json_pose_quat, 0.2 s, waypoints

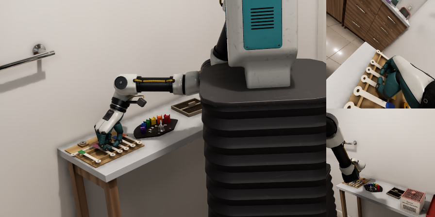R 479 -257 12, 0 1 -100, 70 72 1, 1, tips 17 34 106, 19 56 108, 6 44 69, -10 41 61, -21 40 55. Base. Camera 81 1389 840, 12 -92 -38, -99 -9 -9
{"arm": {"position": [0.479, -0.257, 0.012], "rotation": [0.001, 0.376, 0.926, 0.003], "gripper": 0.001, "thumb": [0.017, 0.034, 0.106], "index": [0.019, 0.056, 0.108], "middle": [0.006, 0.044, 0.069], "ring": [-0.010, 0.041, 0.061], "little": [-0.021, 0.040, 0.055]}, "base": [0.000, 0.000, 0.000]}

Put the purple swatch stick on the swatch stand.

{"arm": {"position": [0.479, -0.257, 0.013], "rotation": [0.001, 0.376, 0.927, 0.002], "gripper": 0.000, "thumb": [0.017, 0.036, 0.105], "index": [0.019, 0.054, 0.107]}}
